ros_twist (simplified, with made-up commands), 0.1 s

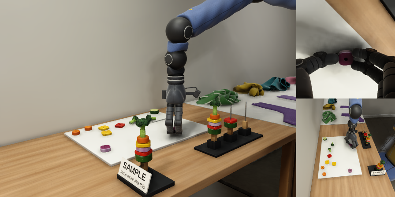R 706 -192 19, 0 2 -100, -33 94 2, 25, tips 0 -25 157, 15 22 160, -15 23 160. Camera 291 642 349, 52 -82 -21, -85 -53 -4

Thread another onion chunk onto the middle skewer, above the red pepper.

twist: {linear: {x: -0.053, y: 0.006, z: 0.169}, angular: {x: 0.01, y: 0.00, z: 0.26}}
gripper: {position: 0.010}
thumb: {thumb_x: 0.000, thumb_y: 0.000, thumb_z: 0.000}
index: {index_x: 0.000, index_y: 0.000, index_z: 0.000}
middle: {middle_x: 0.000, middle_y: 0.000, middle_z: 0.000}
